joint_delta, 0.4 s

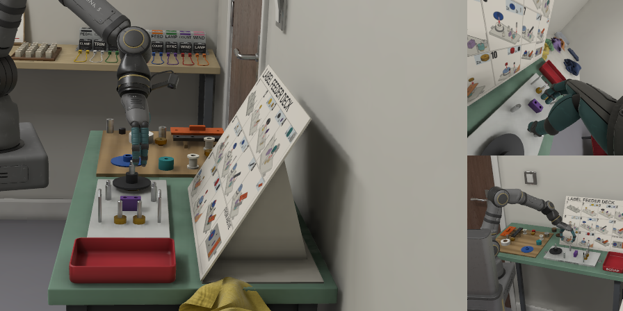R joints 43 15 -4 107 -45 45 87, 306 -385 101, 0 -1 -100, -25 -97 1, 48, tips 13 9 105, 20 70 105, 6 70 105. Torso joints 511. Base. Camera -42 -1750 541, 35 89 -29, 93 -35 5

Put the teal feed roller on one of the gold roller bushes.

R378459558569477563622501t500500500i500500500m500500500 B500500500
